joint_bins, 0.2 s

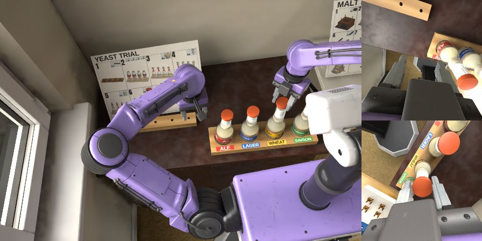R joints 147 23 43 114 -13 -71 -60, 403 -74 263, -11 13 -98, 76 64 0, 40. L joints 143 47 38 118 -39 -82 73, 441 219 230, 0 0 -100, 0 -100 0, 60. Torso joints 746. Base. Camera -94 246 1193, 47 2 -88, -16 -98 -11

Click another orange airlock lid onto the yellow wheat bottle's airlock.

124 127 126 130 122 136 126 83 128 128 128 128 128 128 128 163 128 128 128 128
